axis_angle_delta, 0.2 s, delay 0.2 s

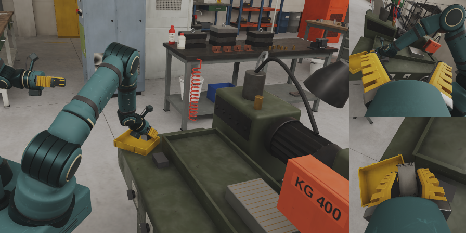R 693 -119 69, 71 -16 -69, -22 -98 0, 32. L 406 100 355, 43 -90 -7, -85 -43 31, 87. Camera -409 -683 732, 84 34 -42, 39 -92 5

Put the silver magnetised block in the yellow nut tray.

right position: 2.6 7.8 -2.9; rotation: -0.01 -0.03 1.00 10.7; gripper: 2.3
left position: 0.0 0.0 0.0; gripper: 8.7
